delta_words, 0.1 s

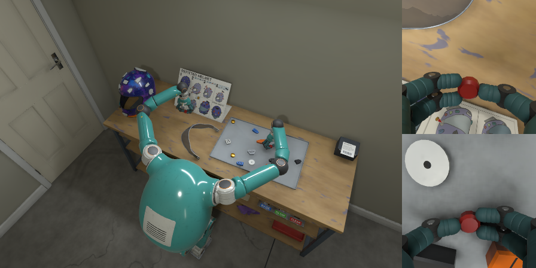R 412 1406 972, 0 100 0, -97 0 -22, 16, tips 0 -18 129, 12 15 131, -12 15 131. L -173 1310 1233, 0 100 0, -99 0 15, 16, tips 0 18 129, 12 -16 131, -12 -15 130. Base. Camera 2211, -4 79 62, 100 5 0

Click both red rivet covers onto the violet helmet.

R right 0 close 15t500513493i500488494m500488493 L right 0 close 14t500488495i500513493m500512493 B500500500
